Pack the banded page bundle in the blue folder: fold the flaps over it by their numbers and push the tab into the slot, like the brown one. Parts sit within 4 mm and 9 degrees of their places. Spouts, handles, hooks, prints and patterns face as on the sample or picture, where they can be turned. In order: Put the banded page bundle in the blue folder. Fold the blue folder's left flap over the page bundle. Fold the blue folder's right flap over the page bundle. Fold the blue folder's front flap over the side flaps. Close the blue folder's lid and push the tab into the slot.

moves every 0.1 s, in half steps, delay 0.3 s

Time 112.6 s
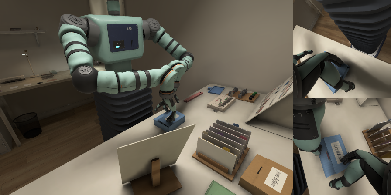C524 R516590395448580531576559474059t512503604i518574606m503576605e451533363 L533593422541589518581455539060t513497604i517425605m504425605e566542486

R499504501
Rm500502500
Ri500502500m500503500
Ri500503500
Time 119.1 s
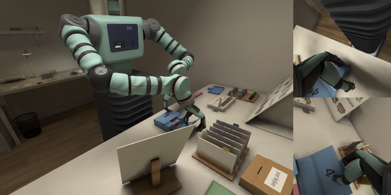C524 R548597377483598508590519461030t513517604i518560605m503560606e461536371 L534593421541590518581456539060t513497604i517424605m503425605e566542486

R504508493t500502500i500499500m500500499 Li501494500
R501502499i500501500
Ri500501500m500501500
Rt499502500
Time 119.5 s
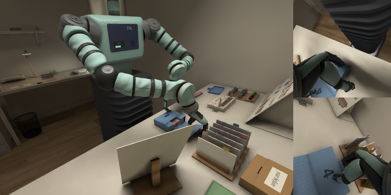C524 R550603374481598508590521462027t513518604i518558605m503558606e465536375 L534593421541590518581455539060t513497604i518424605m503425605e566542486

Rt499502500
R497500500499500496500
R492502503496500487500
R490504504493500482500
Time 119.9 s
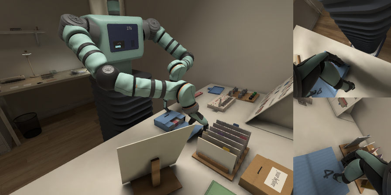C524 R550603374481598508590521462026t513520605i518559605m503559605e466536375 L534593421541590518581455539060t513497604i518424605m503425605e566542486

R491504506492500477500
R491504506490500476500
R491502506490500476500t501499500
R491502508493500482500
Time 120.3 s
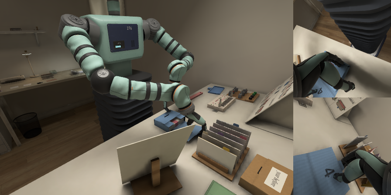C524 R549604375491600504592510461025t512521605i518559605m503559605e461538374 L534593421541590518581456539060t513497604i518424605m503425605e566542486

R490502510t501498500i500498500
R490500510t501498500i500497500
R493500510499500499500t500498500
R494500508i500496499
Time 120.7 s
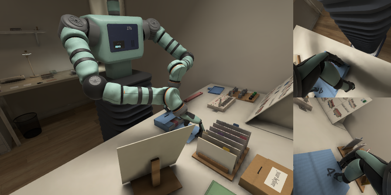C524 R548604376506600498592494461025t512522604i518561606m503559605e453544373 L534593421541590518581456539060t513497604i518425605m503425605e566542486

R496500504501498501500i500497499
R496500501t500498500i500500499m500502500
R496498501i500501500m500501500
R496490496503502508500t500494500i500506500m500504500
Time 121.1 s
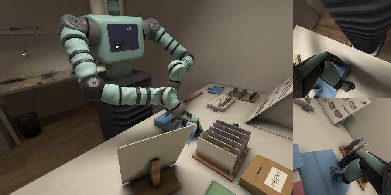C524 R546605378507600498592493461026t513520604i518558605m503559605e451545374 L534593421541590518581456539060t513497604i518424605m503425605e566542486

R499476484508502523500t500497500i500503500m500501500
R496474470514500531500t500494500i500507500m500505500
R486484458515498535500t500499500i500502500m500502500
R482490462517498531500t500495500i500506500m500506500
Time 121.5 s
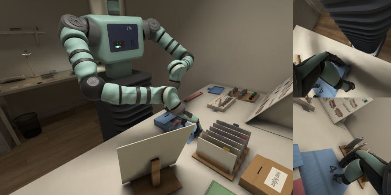C524 R545604377501600500592499460031t513517604i518561605m503562605e451544373 L534593421541590518581455539060t513497604i518425605m503425605e566542486

R483492480515500524500t500499500i500501500m500501500
R483494491513500518500t500495500i500505500m500505500
R484494493511500517500
R489496494508500514500
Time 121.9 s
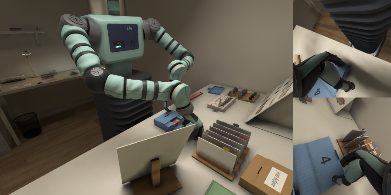C524 R542601369478597512589525463040t512513604i518566605m503566605e458536369 L534593421541590518581456539060t513497604i518425605m503425605e566542486

hold
hold
R497496503501500501500
R486490508514500511500t500497500i500503500m500503500
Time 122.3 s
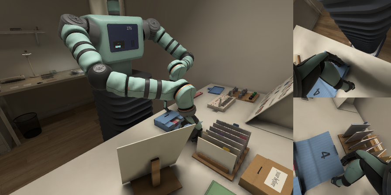C524 R539600368467592519586538465047t512510604i518569605m503570605e461533369 L534593421541590518581455539060t513497604i518425605m503425605e566542486

R474486517525502520500t500498500i500502500m500502500 Li500493499
R470490527525502517500t500494500i500505500m500505500
R467498532524504510500m500504500
R470500535524506507500
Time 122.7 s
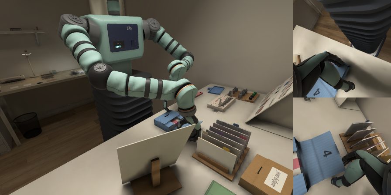C524 R537599370462589526583545468050t512508604i518571605m503571605e462533370 L534593421541590518581455539060t513497604i518425605m503425605e566542486

R476498535523506506500
R480486528517504506500
R484472524510502507500e490488487
R484464524501498504500
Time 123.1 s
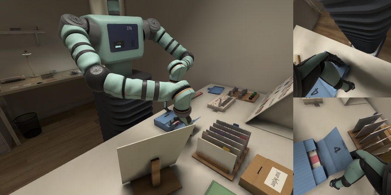C524 R530598378456579543578557475059t512503604i518575605m503575605e459535369 L534593421541590518581455539060t513497604i518424605m503425605e566542486

R482460524496496501500
R479466527490496501500
R477474528489494503500
R477482531490494504500 Li501493500
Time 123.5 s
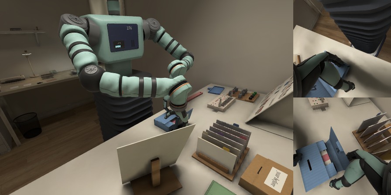C524 R526592383454576546576560478059t512503604i518576605m503575605e456534366 L534593421541590518581455539060t513497604i518424605m503425605e566542486

R477490531490494507500i500499501
R477498528491496506500
R482504524492496503500
R486508520493498501500
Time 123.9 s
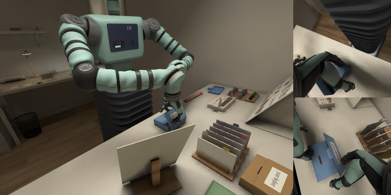C524 R521588389451578538576560475060t512503604i518576605m503575605e453531363 L534593421541590518581455539060t513497604i518424605m503425605e566542486

R490508513
R494506506499500499500
R497502503 Li501493499
hold
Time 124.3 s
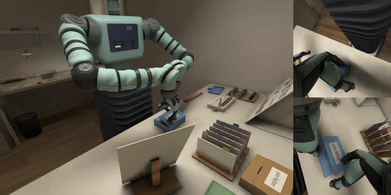C524 R517589394449579532576560473060t512503604i518576606m503575605e452531362 L534593421541590518581456539060t513497604i518425606m503425605e566542486

Ri500499499
hold
L500508506i501493499
R499500501
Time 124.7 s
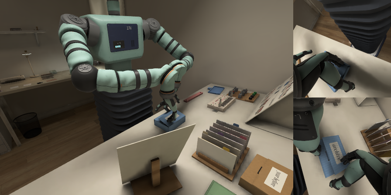C524 R517590394449580532576559473060t512503604i518575606m503575605e451532362 L534593421541590518581456539060t513497604i518425606m503425605e566542486

R499502501i500501500 L500508506
R500504500
Rm500501500
hold
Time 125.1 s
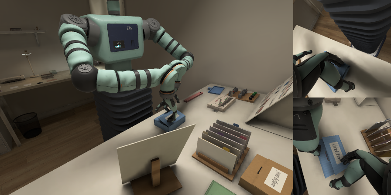C524 R517590394449580532576559473059t512503604i518574605m503575605e451532363 L534593422541590518581455539060t513497604i518424605m503425605e566542486

Li500493499
Rm500502500
Ri500501501
R499500501 Li500494499
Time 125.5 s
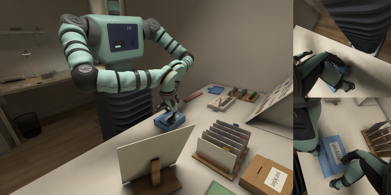C524 R517590394449580532576559473059t512503604i518575605m503575605e452532363 L533593422541589518581455539060t513497604i518424605m503425605e566542486

R499502501i500502500m500502500
R499504501 L501508501
L503508500i500494500
R499502501
R499504501m501502500
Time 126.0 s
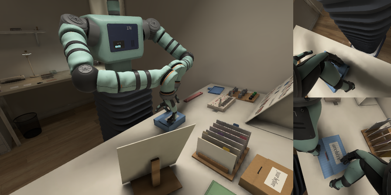C524 R517591394449580532576559473059t512503604i518575606m503576605e451533363 L533593422541589518581455539060t513497604i518424605m503425605e566542486

R499504501
R499506501
Li499494499
hold
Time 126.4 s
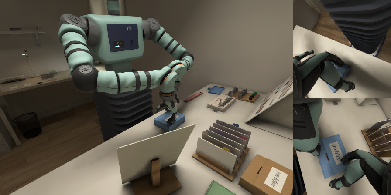C524 R517591394449580532576559473059t512503604i518575605m503575605e451533363 L534593422541590518581455538060t513497604i518424605m503425605e566542486

Ri501503500m500504501
hold
R497502503i501504500 L503506503
R497488503m500505501 L503496503i499493500
R494474500i501504500m500505501 L503484503
R486462497497500497500i500501500m500502500 L503470508499500499500i499496500
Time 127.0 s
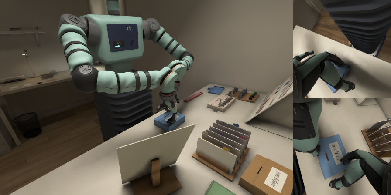C524 R517592394450580531576558473059t512503604i518574605m504574605e451533363 L533593422541590518581455538060t513497604i518425605m503425605e566542486

R475458494493500490500t500499500m500499499 L501460518499498501500t500502500i500502500m500498500
R465458493489500483500i499499500 L503454528494494506500i501504500
R459460490486500477500t500498500i499500500 L507452535489490508500t500502500m500498500
R458466489485502476500 L510456538489490508500
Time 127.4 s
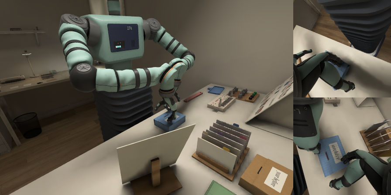C524 R516587394450581531577558472063t512503604i518578605m504579606e450531361 L535590422541589518580455539063t513497604i517418605m503425605e568540486

R459472490485502479500t500498500i500501500m500501500e441500486 L510462538491490508500t500502500m500498500e512488558
R466478491489500483500 L510470533494492508500t500501500
R475482494492500489500 L507478524494494506500
R486488497496500493500 L503488514
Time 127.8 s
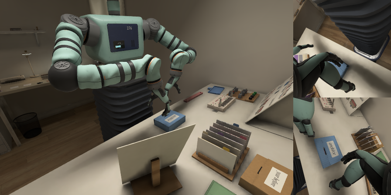C524 R508579391465591522585541466064t512501604i518578605m504577605e437528355 L536580429536592514580462547064t513499604i518422605m503423605e572535496

hold
L499498501501500501500
hold
hold
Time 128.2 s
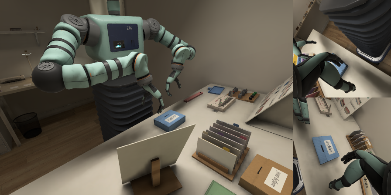C524 R503576389474595516588530464065t512500604i518579605m504578605e429528353 L538576434531594511579468552065t513500604i518422605m503421605e574533505

hold
hold
hold
L497498503
hold
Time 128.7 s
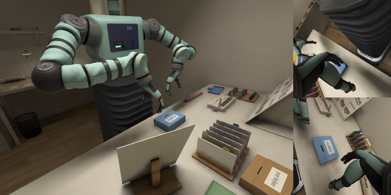C524 R503576389474595516588530464065t512500604i518579605m504578605e429528353 L538576435530595512580468552065t513500604i518422605m503421605e574533505

R497498503
hold
hold
hold
hold
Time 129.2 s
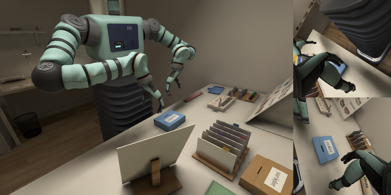C524 R503576389474595516588530464065t512500604i518579605m504578605e429528353 L537576435530595512580468552065t513500604i518422605m503421605e574533505

hold
hold
hold
hold
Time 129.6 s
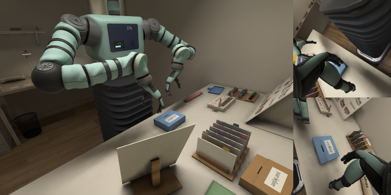C524 R503576389474595516588530464065t512500604i518579605m504578605e429528353 L537576435530595512580468552065t513500604i518422605m503421605e574533505

hold
hold
hold
hold
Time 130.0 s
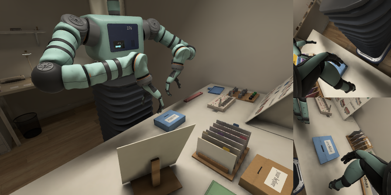C524 R503576389474595516588530464065t512500604i518579605m504578605e429528353 L537576435530595512580468552065t513500604i518422605m503421605e574533505

done
